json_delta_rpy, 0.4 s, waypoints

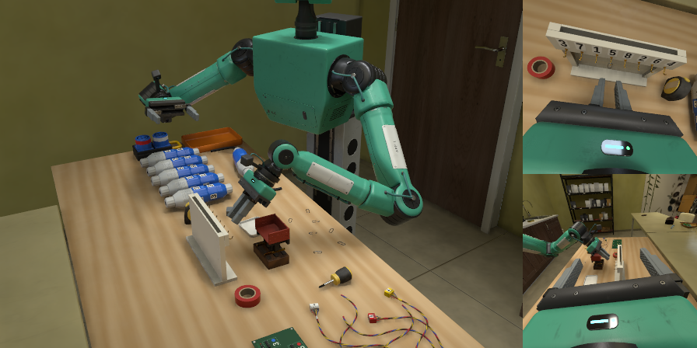R 545 -80 304, 28 96 -7, 96 -26 13, 110. L 609 224 117, 64 -26 -73, -37 -93 1, 19. Camera 1388 1104 814, -64 -63 -44, -70 72 -3

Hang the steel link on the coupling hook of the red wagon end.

{"right": {"position": {"x": 0.1, "y": 0.0, "z": -0.1}}, "left": {"position": {"x": 41.1, "y": -11.0, "z": -13.0}}}
